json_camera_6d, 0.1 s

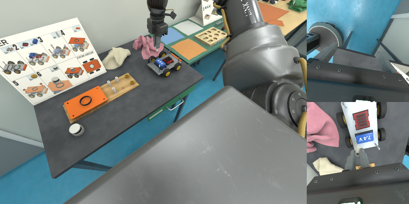R 19 -320 663, 0 54 84, 60 67 -43, 13. L -558 177 317, 0 54 84, -65 -64 41, 110. Base. Head -36 58. Camera 1324, 0 -54 -84
{"right": {"position": [0.019, -0.320, 0.663], "rotation": [0.798, -0.506, 0.328, 0.603, 0.671, -0.432], "gripper": 0.013}, "left": {"position": [-0.558, 0.177, 0.317], "rotation": [-0.757, 0.552, -0.350, -0.654, -0.637, 0.409], "gripper": 0.110}, "base": [0.000, 0.000, 0.000], "head": [-0.624, 1.005]}

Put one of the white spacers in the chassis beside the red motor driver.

{"right": {"position": [0.051, -0.348, 0.681], "rotation": [0.798, -0.509, 0.324, 0.603, 0.673, -0.429], "gripper": 0.000}, "left": {"position": [-0.558, 0.177, 0.317], "rotation": [-0.757, 0.552, -0.350, -0.654, -0.637, 0.409], "gripper": 0.110}, "base": [0.000, 0.000, 0.000], "head": [-0.624, 1.005]}
